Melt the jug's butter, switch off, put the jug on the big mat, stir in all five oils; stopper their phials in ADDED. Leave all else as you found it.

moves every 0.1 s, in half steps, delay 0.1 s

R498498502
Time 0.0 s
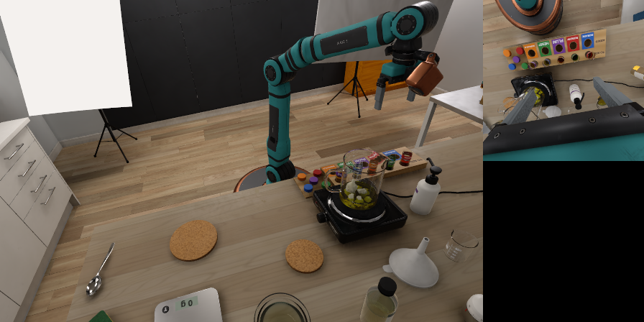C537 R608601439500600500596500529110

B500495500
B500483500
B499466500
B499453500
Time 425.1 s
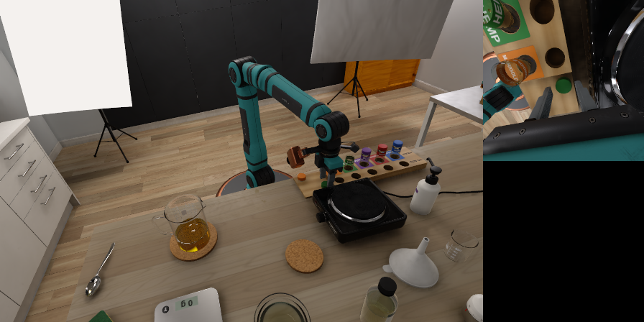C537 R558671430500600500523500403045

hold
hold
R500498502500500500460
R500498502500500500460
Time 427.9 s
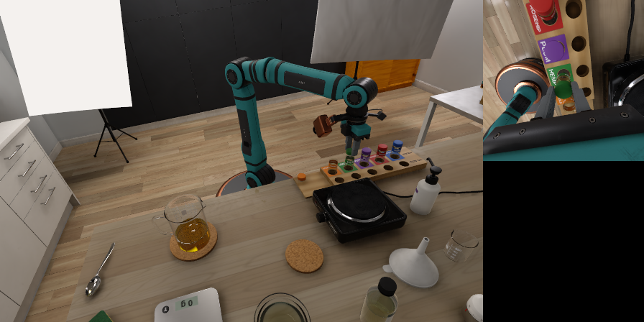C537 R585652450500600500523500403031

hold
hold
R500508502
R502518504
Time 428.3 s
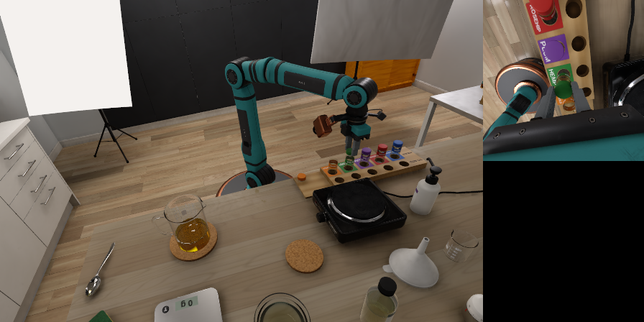C537 R585652450500600500523500403031

R502526504
R500530502
R498528502
R498526502
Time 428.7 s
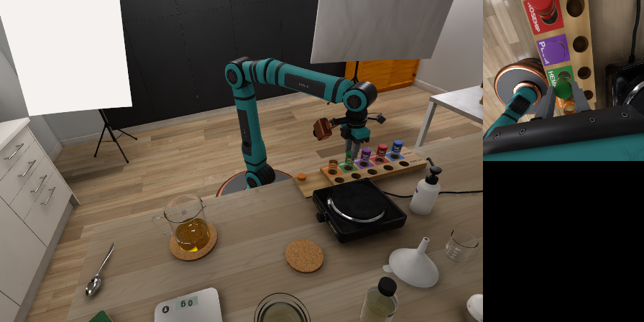C537 R586656451500600500523500403031

R500528502
R500524500
R500510502
R500492502
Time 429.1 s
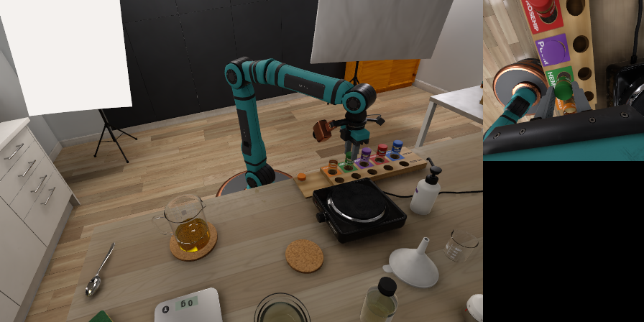C537 R585658450500600500523500403032

R498478502
R498468502
R498472502
hold
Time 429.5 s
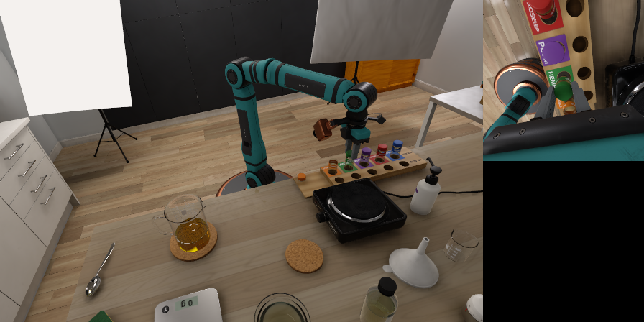C537 R585654451500600500523500403032

R500494502
hold
hold
hold
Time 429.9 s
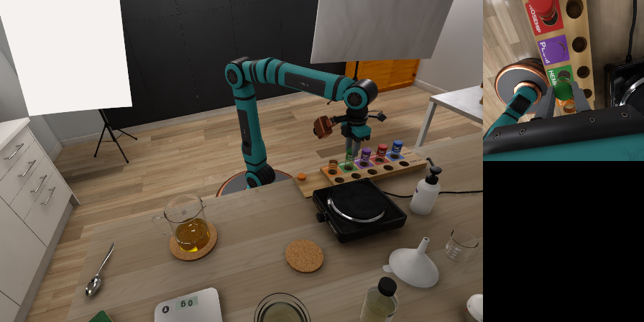C537 R586654451500600500523500403032

hold
hold
hold
hold
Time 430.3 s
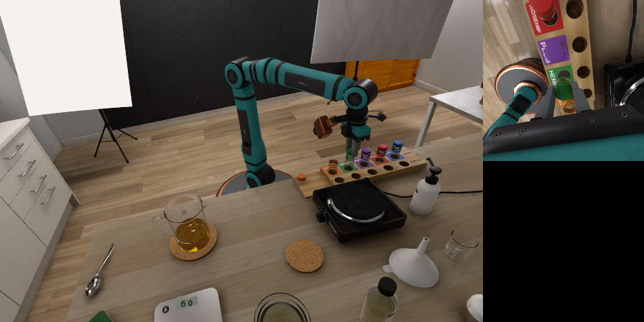C537 R586654451500600500523500403032

hold
R498506502
R498512502
R498518502
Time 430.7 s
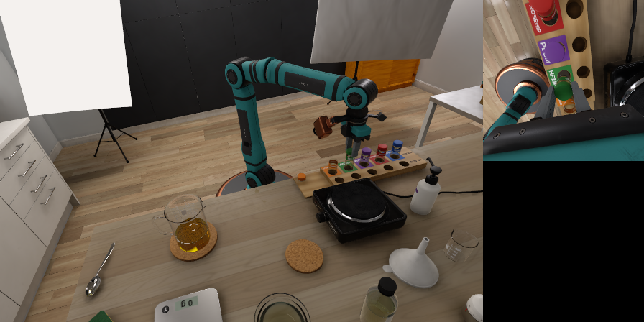C537 R586654451500600500523500403032

R498518502500500500513
R498512502
hold
R498500502
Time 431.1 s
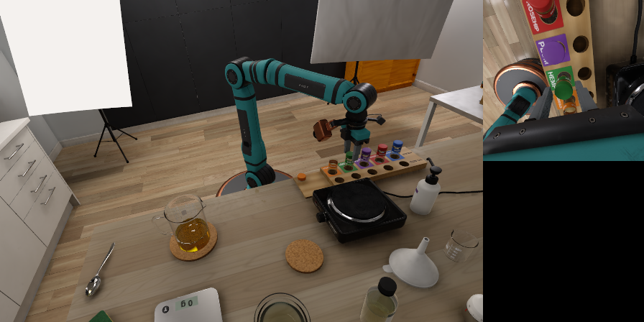C537 R586657451500600500523500403045

R498496502
R498478502
R490460501
R454460497
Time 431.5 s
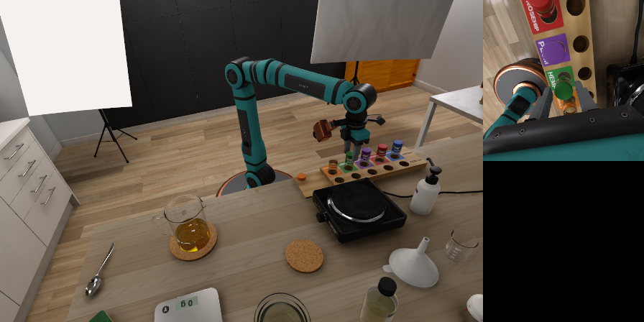C537 R586657451500600500523500403045

R413478490
R379500486
R367514485
R363520485
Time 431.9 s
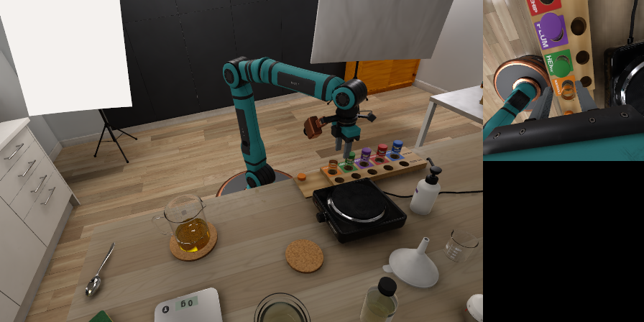C537 R571653449501600500523500403045

R363524485
R367532485
R377542486
R411550490
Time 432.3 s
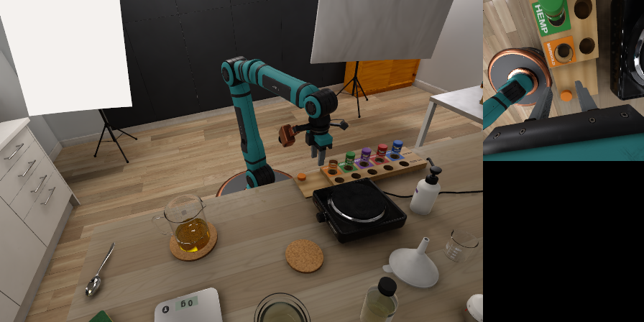C537 R550657446501600500523500403045

R446552494
R478538498
hold
hold
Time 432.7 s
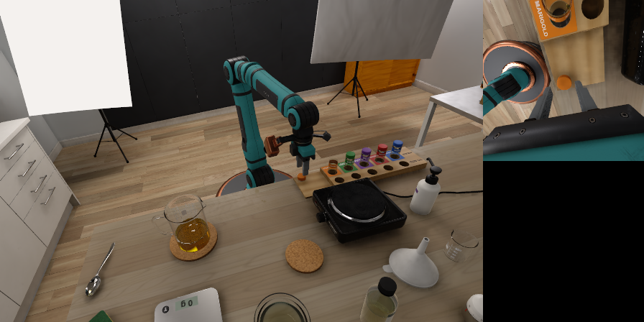C537 R538666445501600500523500403045

hold
hold
hold
hold
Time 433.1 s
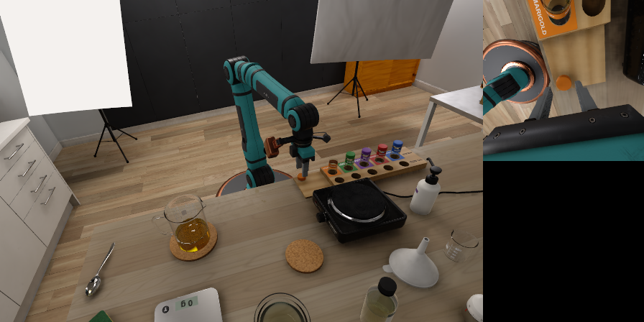C537 R538666445500600500523500403045

hold
hold
R498512502
R498526502
